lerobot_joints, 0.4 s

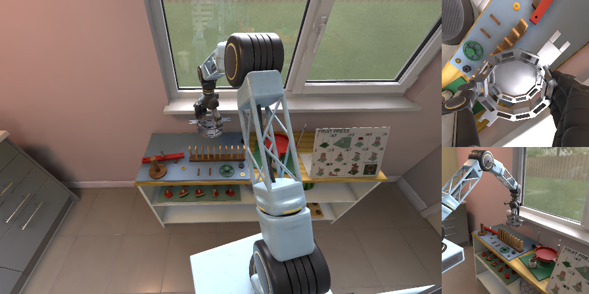R joints 4 42 6 80 -4 58 -23, 842 5 263, 0 1 -100, 89 45 0, 145, tips 0 -87 177, 30 79 179, 0 82 178, -30 80 178. Torso joints 507. Camera 18 180 919, 66 -19 -72, -28 -96 0
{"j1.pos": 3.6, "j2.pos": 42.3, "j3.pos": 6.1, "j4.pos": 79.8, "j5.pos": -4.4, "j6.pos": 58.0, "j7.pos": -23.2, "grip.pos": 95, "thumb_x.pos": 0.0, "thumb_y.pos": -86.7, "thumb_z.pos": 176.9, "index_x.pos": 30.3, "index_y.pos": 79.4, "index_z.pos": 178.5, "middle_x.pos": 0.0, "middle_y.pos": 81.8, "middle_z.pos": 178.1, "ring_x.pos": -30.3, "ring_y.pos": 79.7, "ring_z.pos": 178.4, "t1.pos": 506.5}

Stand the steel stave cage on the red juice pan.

{"j1.pos": 9.6, "j2.pos": 37.5, "j3.pos": 4.9, "j4.pos": 83.6, "j5.pos": -3.3, "j6.pos": 59.1, "j7.pos": -26.3, "grip.pos": 85, "thumb_x.pos": 0.0, "thumb_y.pos": -60.7, "thumb_z.pos": 182.7, "index_x.pos": 30.3, "index_y.pos": 64.5, "index_z.pos": 181.5, "middle_x.pos": 0.0, "middle_y.pos": 64.1, "middle_z.pos": 181.3, "ring_x.pos": -30.3, "ring_y.pos": 63.7, "ring_z.pos": 181.4, "t1.pos": 506.7}
